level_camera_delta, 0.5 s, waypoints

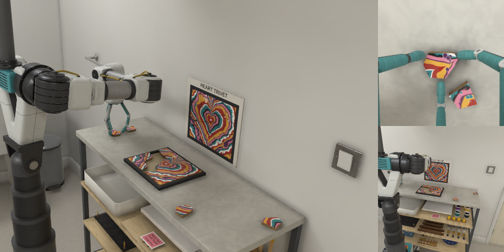R -315 771 1750, 0 100 0, 36 0 93, 62, tips 0 -38 200, 32 19 200, -32 19 200. Base. Camera 792, 2 38 92, 100 -6 0

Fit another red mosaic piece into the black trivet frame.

R500502500500500500477t500512500i489494500m511494500 B500500500
